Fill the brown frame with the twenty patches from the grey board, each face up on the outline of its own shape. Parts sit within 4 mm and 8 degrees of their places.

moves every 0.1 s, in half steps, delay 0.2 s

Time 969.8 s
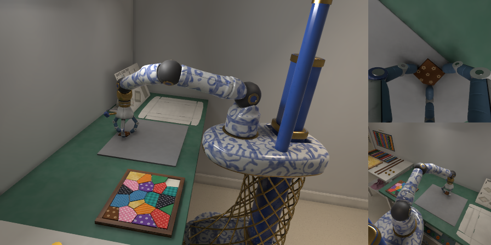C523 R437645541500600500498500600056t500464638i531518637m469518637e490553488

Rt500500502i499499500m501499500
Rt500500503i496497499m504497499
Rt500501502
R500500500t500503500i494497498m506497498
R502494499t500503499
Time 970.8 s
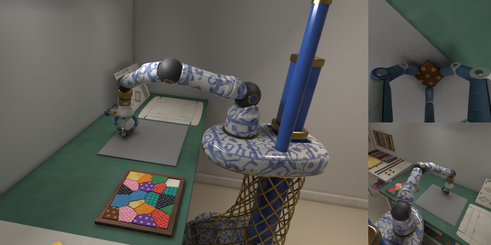C523 R438642540500600500494500600048t500468635i527515633m472515633e491550487

R556486411500416500500i494498498e545436439
R563490403500408500500e554434439
R564492399500406500500e557438447
R563494400500408500500e559440456
R564496399500408500500e559444464
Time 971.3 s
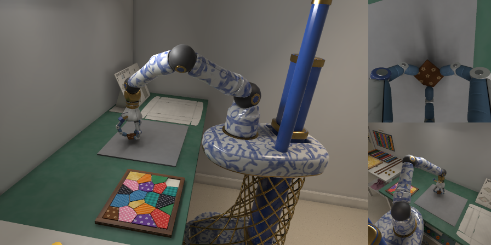C523 R451638518499600500431499573048t500468635i527515633m472516633e502534470

R564498399499406498500e559448471
R564502402499406498500e557456478
R564504402500408500500
R564504402500408500500
R564506402499408498500
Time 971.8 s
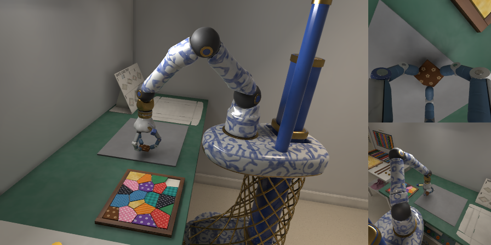C523 R469638491499600500400499491048t500468635i527515633m472516633e519519461

R564508402499408498500
R563508403500410500500e540484482
R562508406500412500500e537488479
R556508414499420498500e530492483
R547506429499432498500e523496486
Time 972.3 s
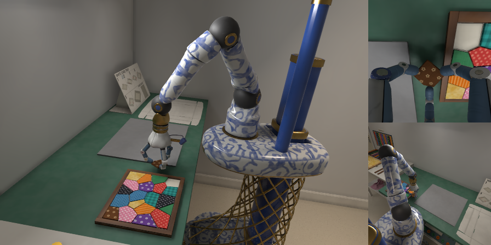C523 R486640463499600500445500417048t500468635i527515633m472516633e532511457

R536504446499448498500e518498490
R526504463499464498500
R513502478497480500500
R505500491
R502500499500498500500
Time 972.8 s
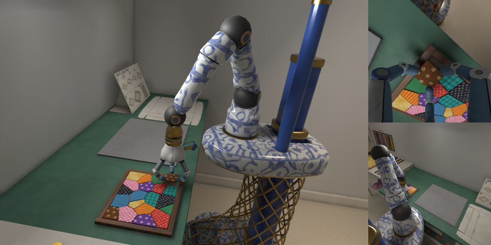C523 R498642445500600501501501400048t500468635i527515633m472516633e539510453

R500500500
hold
Rt500504498i494499498m506497498
hold
hold
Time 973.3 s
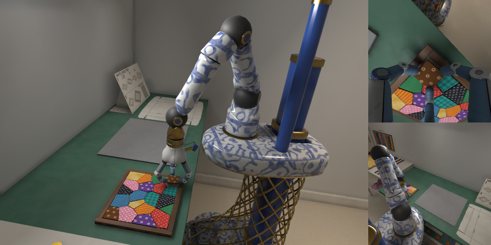C523 R499642444500600500505500400048t500468635i527515633m472516633e539510453

R501504502500502500500
R503508503500504500500
R503508503
R501508502500502500500
R500506500
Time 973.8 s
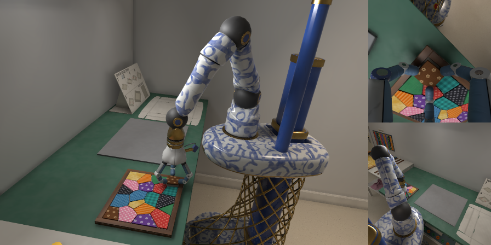C523 R499643444500600500503500400048t500468634i527516633m472516634e539510453

R500504500
hold
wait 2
Rt500502499i497499499m503498499
R500498500500498500500t500499500i499500500m501500500
R500492500i501501500m499501501
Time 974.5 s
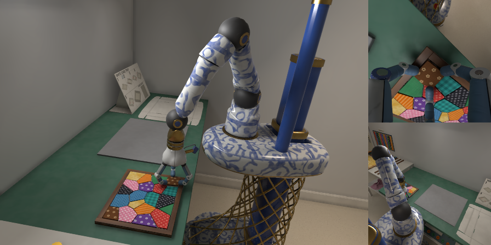C523 R499645445500600500502500400048t500468634i527516633m472516634e538511453

R500484500t500498502i502501501m498501502
R499474498i503502502m498501503
R495464494i503501504
R484448484i502501503
R474430475t500499500i501500501
